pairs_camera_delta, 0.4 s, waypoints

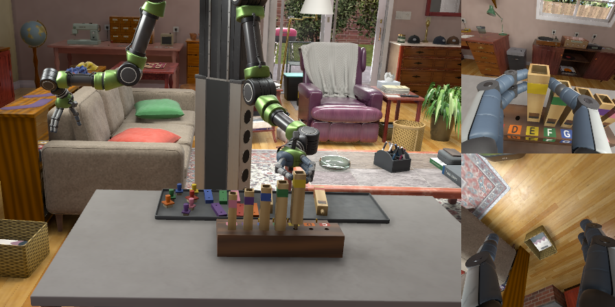R -748 -125 2306, -3 95 31, -53 25 -81, 126, tips 0 -75 146, 12 74 147, -12 74 147. L 191 65 1432, 6 48 -88, -100 0 -7, 26, tips 0 22 144, 12 -22 146, -12 -22 146. Base. Camera 722, 3 -95 -31

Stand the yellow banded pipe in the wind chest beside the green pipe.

R: position x=+0 y=+0 z=+0 rotation rx=-0.1 ry=+0.0 rz=+0.0 | L: position x=+3 y=+20 z=+6 rotation rx=+0.2 ry=-0.7 rz=+1.6 grip=-15 thumb thumb_x=+0 thumb_y=-18 thumb_z=-6 index index_x=+0 index_y=+16 index_z=-5 middle middle_x=+0 middle_y=+16 middle_z=-5 | base forward=+0 left=+0 turn_left=+0.0
